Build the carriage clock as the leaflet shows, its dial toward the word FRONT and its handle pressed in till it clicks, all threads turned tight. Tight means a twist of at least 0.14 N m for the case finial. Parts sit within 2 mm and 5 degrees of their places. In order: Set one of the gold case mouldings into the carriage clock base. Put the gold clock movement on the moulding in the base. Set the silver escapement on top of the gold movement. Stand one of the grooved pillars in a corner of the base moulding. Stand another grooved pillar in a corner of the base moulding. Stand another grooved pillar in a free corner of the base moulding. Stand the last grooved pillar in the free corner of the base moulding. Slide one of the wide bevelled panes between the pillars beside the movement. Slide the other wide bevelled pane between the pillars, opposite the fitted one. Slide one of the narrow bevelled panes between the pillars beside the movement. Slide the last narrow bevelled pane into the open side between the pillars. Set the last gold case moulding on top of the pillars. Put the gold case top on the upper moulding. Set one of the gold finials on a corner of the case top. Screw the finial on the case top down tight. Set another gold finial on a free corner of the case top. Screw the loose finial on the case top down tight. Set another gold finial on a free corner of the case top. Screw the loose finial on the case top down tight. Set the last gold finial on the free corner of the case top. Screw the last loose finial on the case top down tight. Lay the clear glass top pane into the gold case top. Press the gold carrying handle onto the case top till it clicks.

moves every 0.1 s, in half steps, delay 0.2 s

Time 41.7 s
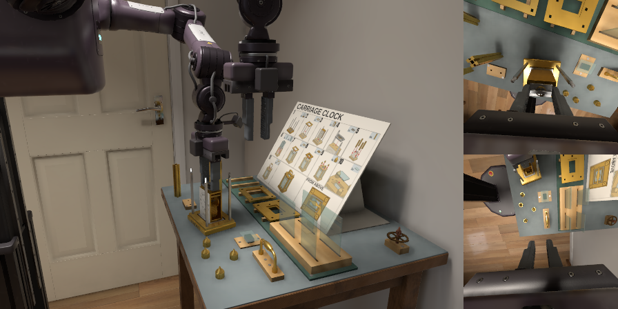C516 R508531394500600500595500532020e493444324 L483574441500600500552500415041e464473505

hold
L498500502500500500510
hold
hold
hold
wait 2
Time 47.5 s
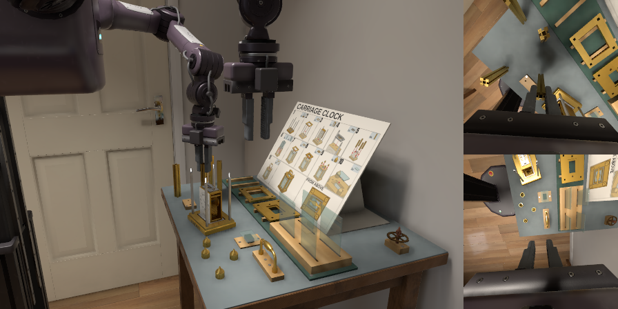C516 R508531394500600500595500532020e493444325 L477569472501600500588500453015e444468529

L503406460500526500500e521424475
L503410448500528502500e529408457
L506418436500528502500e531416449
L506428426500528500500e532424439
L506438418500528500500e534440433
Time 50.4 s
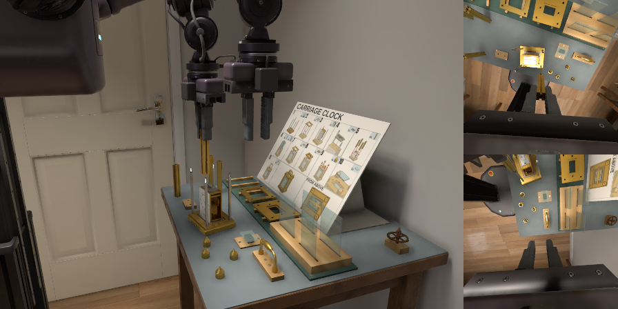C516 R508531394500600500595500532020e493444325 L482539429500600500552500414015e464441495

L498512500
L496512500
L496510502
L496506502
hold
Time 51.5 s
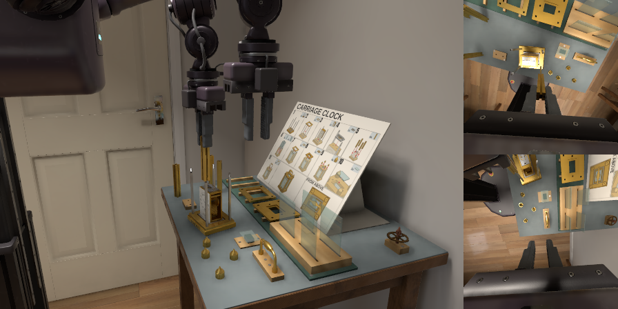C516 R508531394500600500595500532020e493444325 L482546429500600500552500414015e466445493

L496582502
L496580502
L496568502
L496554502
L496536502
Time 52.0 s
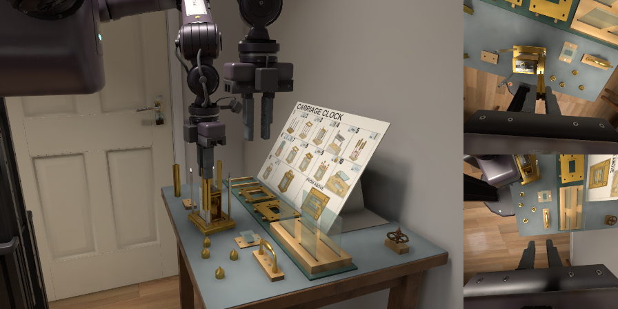C516 R508532394500600500595500532020e493444325 L482566428500600499552500414015e469458490

L496520502
L498508504
hold
hold
hold
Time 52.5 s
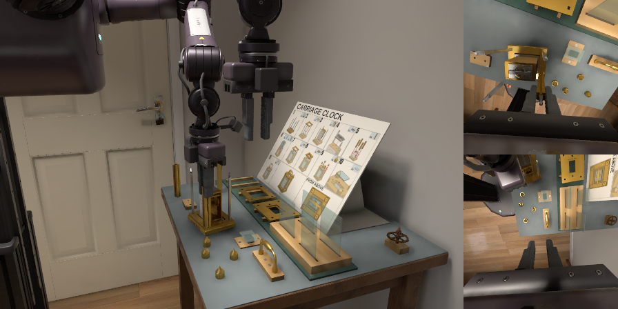C516 R508531394500600500595500532020e493444325 L482573428500600500552500414015e470461489

L496502502500500498516
hold
hold
hold
hold
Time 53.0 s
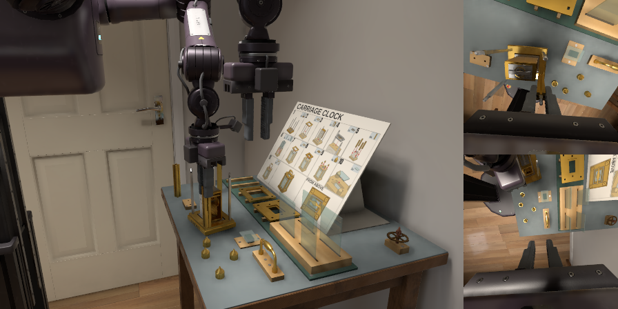C516 R508532394500600500595500532020e493444325 L482573428500600500552500414015e470461489

L498498502500500500500
hold
L498498500
L498492500
L498478500
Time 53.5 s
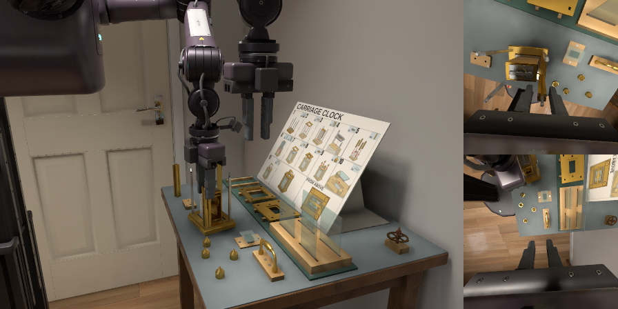C516 R508531394500600500595500532020e493444325 L482574429500600500552500414031e470462488

L498460502
L496446502e494462508
L496442504
L494452508
L485464524500496500500
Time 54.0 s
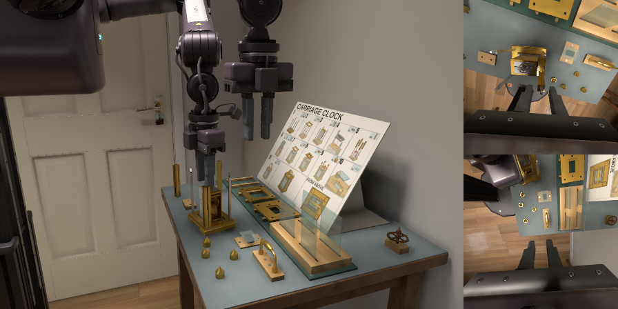C516 R508531394500600500595500532020e493444325 L482563429500600500552500414031e469454491

L475472551500492500500
L464480575500488500500
L456486591500484500500e456484581
L452492595500482500500e448486585
L452496595500482502500e440492585
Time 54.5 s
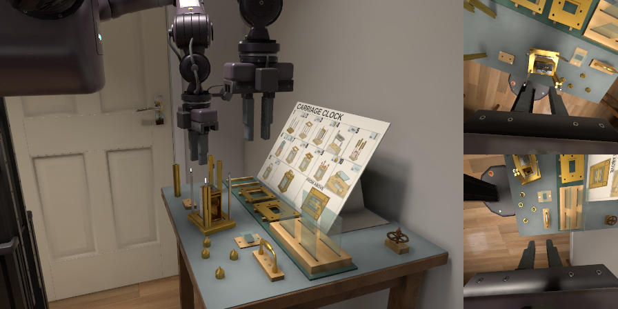C516 R508532394500600500595500532020e493444325 L475556444501600500559499419031e461449506

L454500595500480502500e432496582
L454504595500480500500
L454508591500480500500e412520582
L456514587500482500500e402548582
L460522581502486500500e402556572
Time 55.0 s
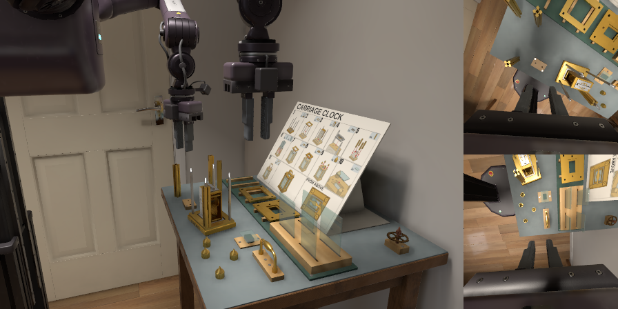C516 R508532394500600500595500532020e493444324 L462556470500600499573499432031e440449530

L464530569502488500500e417554548
L475536549502492500500e441546529
L487538526500496500500
L496532506500498500500
L498522500502498500500
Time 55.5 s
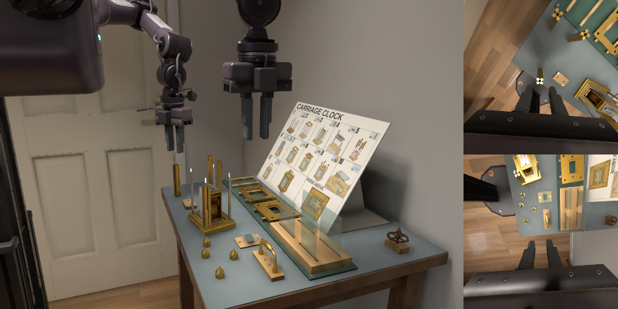C516 R508531395500600500595500532020e493444325 L455565486500600499579499439031e420462542

L500512498
hold
hold
hold
hold
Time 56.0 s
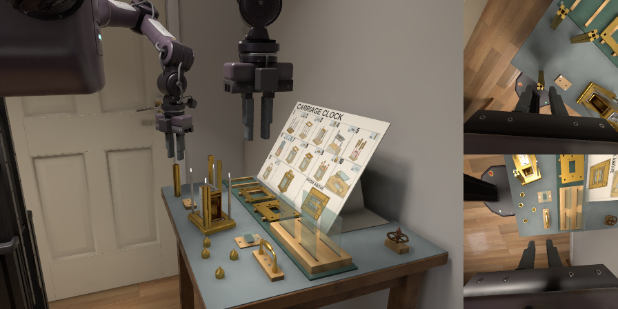C516 R508531394500600500595500532020e493444325 L455568486500600500580500440031e422464542

hold
hold
L500500496
hold
hold
L498498500
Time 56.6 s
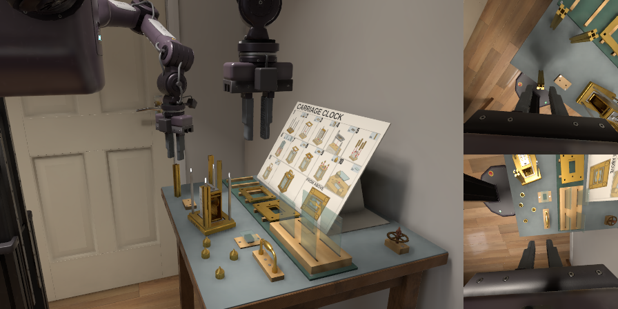C516 R508531394500600500595500532020e493444325 L455568485500600500580500440031e422464542

hold
L498500500
L498512500
L498528500e506520498
L498538500500502500500e502534502
L498540500
L498530500
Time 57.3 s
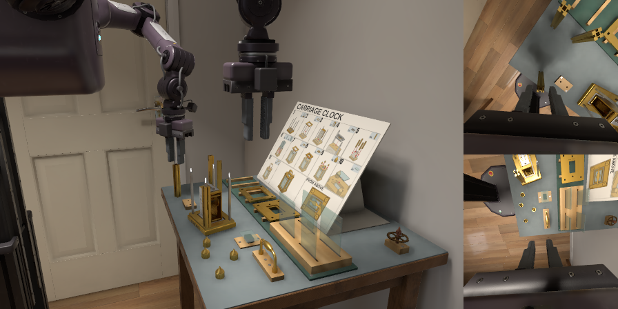C516 R508531394500600500595500532020e493444325 L455574486500600500579500439031e423468541

L496518498
hold
L498502500
hold
L498498500
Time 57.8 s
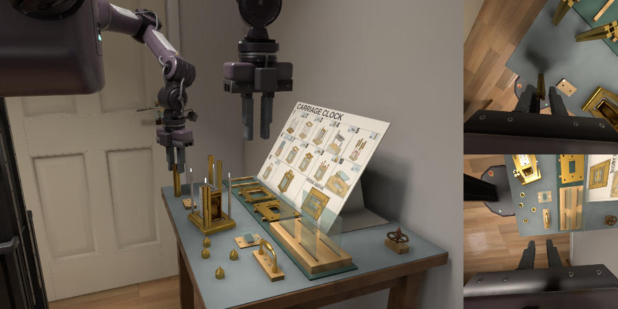C516 R508531394500600500595500532020e493444325 L455579486500600500579500439031e423471541

L498498500500500500470
hold
hold
hold
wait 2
L498496498
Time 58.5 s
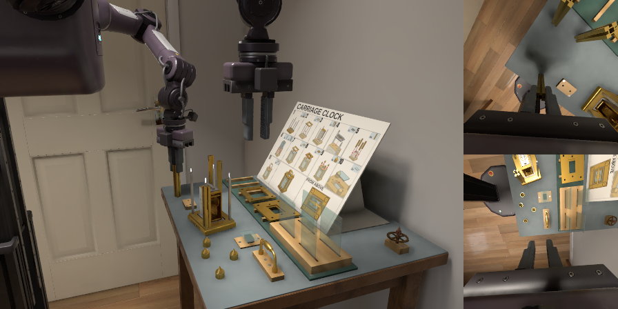C516 R508531394500600500595500532020e493444325 L455578486500600500579500439015e423471541

L498486498
L500470496
L508446486500504500500
L519424474500508500500
L529418461500510500500
L539422449500512500500e559458471
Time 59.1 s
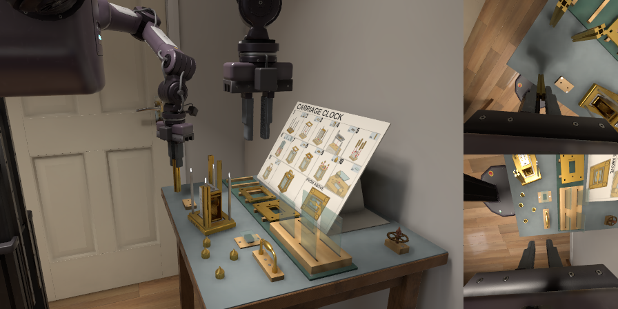C516 R508531395500600500595500532020e493444325 L457570484500600500578500437015e424466541

L547428443500514500500e567456464
L550434439500516500500e571448450
L550438435500516500500e569438442
L552440433500516500500e562430435
L554444431498516500500e554440433
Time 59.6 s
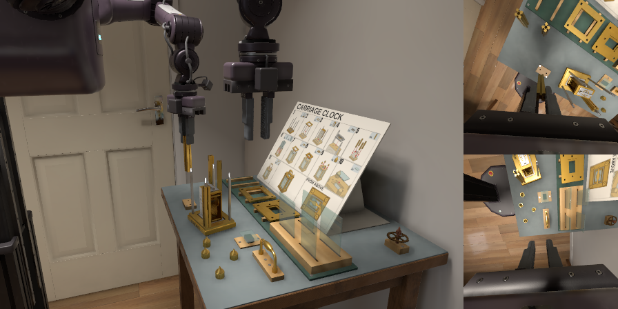C516 R508532394500600500595500532020e493444325 L469550469500600500569500428015e442453530

L554448431500514500500e550460435
L556452431500514498500e546470433
L556458431498514498500e536458429
L554466437498512500500e532462427
L547476443500510500500e530482435
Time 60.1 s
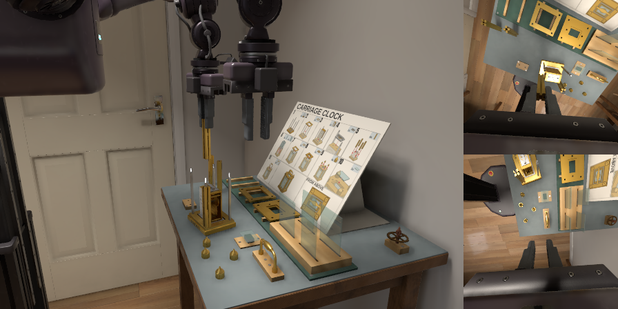C516 R508532394500600500595500532020e493444325 L484536450500600500558500419015e455439510

L537492453500508498500e527500447
L527508465e523508459
L514524482
L502532496500502500500
L498528502
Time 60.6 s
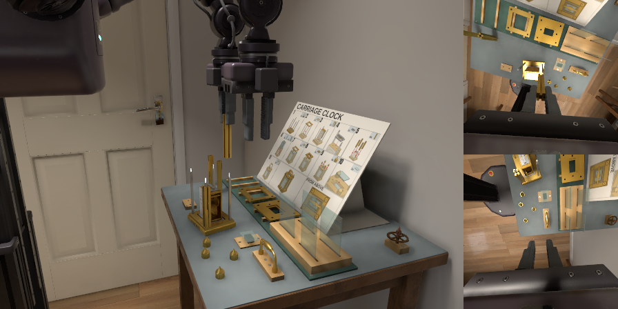C516 R508532394500600500595500532020e493444325 L496534437500600500552500415015e462438497

L496516502
L496506502
hold
hold
hold
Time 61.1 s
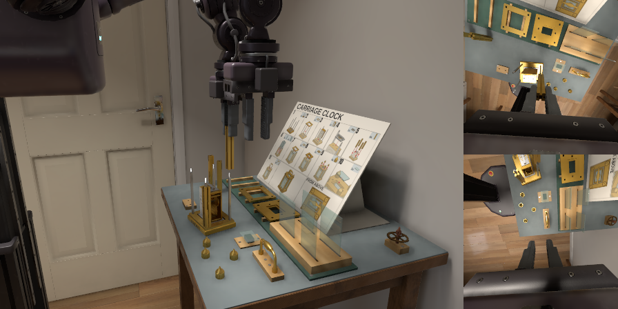C516 R508531394500600500595500532020e493444324 L496539437500600500552500414015e463441497

hold
hold
L496498502
L494498504
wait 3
L498504502
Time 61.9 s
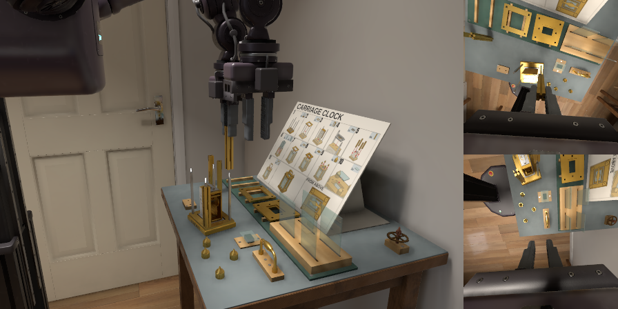C516 R508531394500600500595500532020e493444325 L495539437500600500552500414015e463441497

L498508502
L498512500
L496512500
L496508502
L496506502
hold
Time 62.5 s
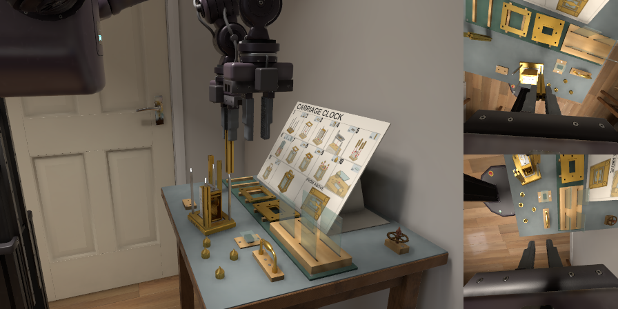C516 R508532394500600500595500532020e493444325 L496542437500600500552500414015e464442497

hold
hold
L498512500
L498532502
L496556502
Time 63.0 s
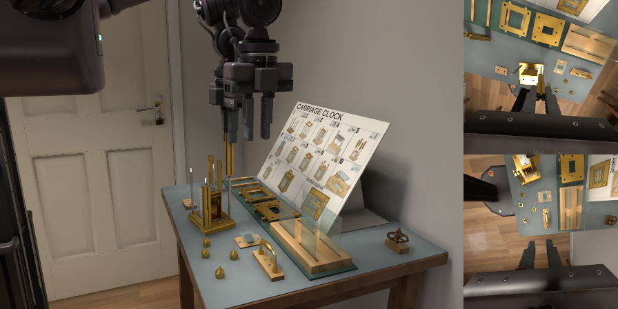C516 R508531394500600500595500532020e493444325 L496544437500600500552500414015e464443496

L496574502
L496582502
L498580502e514546486
L496568502e512538482
L496554502500500498500
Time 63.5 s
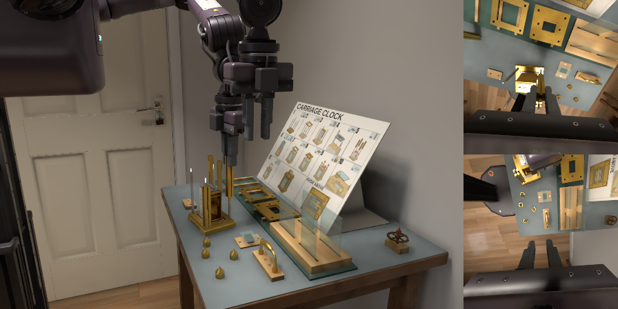C516 R508532394500600500595500532020e493444325 L496562437499600500552500414015e468455494

L496536502
L496520502
hold
hold
L496500502
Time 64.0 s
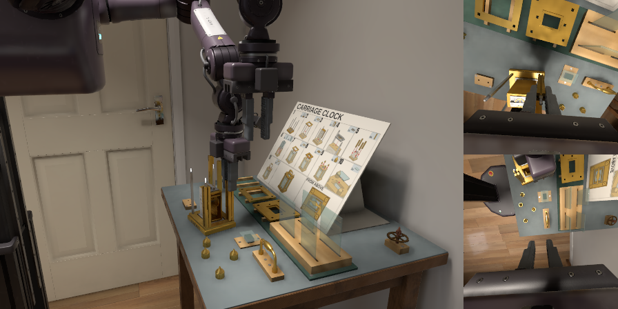C516 R508531394500600500595500532020e493444325 L496573437500600500552500414015e469461492

hold
L496500502500500500516
hold
hold
hold
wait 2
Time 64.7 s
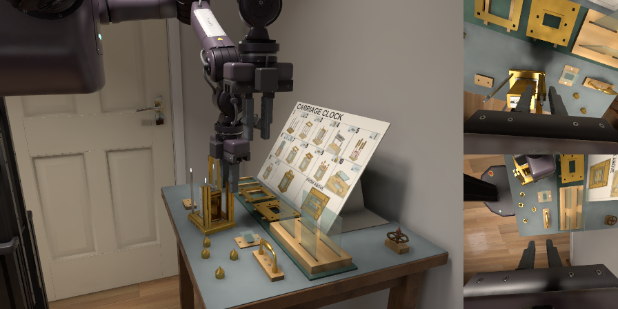C516 R508532394500600500595500532020e493444325 L495573437500600500552500414031e469461492

R496496502 L498496500
R496486502 L498484502
R498478504 L498468502
R508484514e506488520 L498452502
R517500528e515486536 L496442502500498500500
R531526547 L498446508500496500500
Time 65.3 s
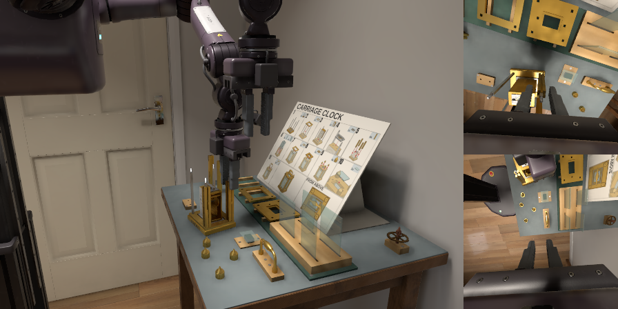C516 R509529395500600501595500532020e493442326 L496569437500600500552500414031e468457493

R543550561 L498456518500494500500
R546566565 L491470544500484502500
R546572565 L488478568500474500500e473484555
R543576561500498498500 L486484578500468500500e466488563
R537578555 L484488578500464500500e464494561
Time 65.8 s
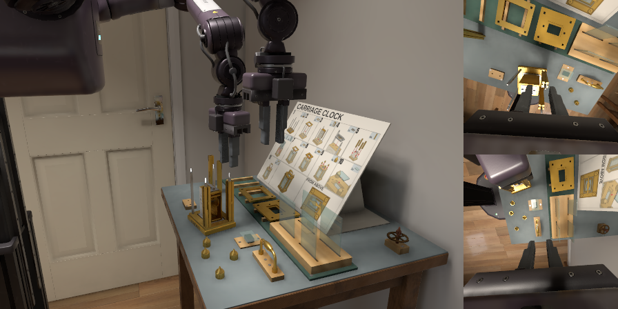C516 R521542411499600500595501532020e503446344 L495557446500600500562500421031e463450503

R529574543 L482494574500464500500e465500555
R521568531 L486498570500464500500e465502551
R512558516 L488500566500464500500
R504546506 L488500566500464500500
R500532502 L486504566500464500500
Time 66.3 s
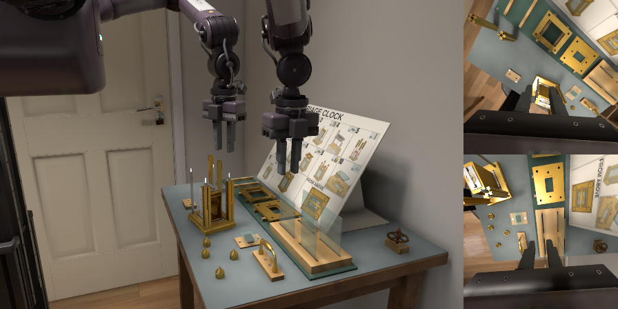C516 R528561421500600500594500533020e508456359 L492555464500600500583499444031e453450519

R498518500 L486506568500464500500
R498508500 L488510570502464500500
L488514572502464500500
L488522570500468500500e467514527
L488532562500474500500e473514521
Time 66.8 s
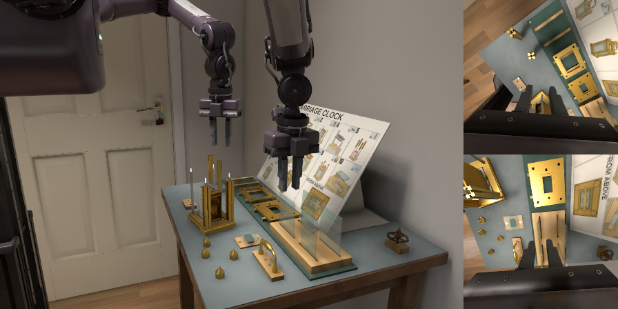C516 R529567422500600500594500533020e508460361 L489557483501600500597499476031e441453530

L491538538500482500500
L496538516500488500500
L498528502
R498498496 L498516498
L500506498
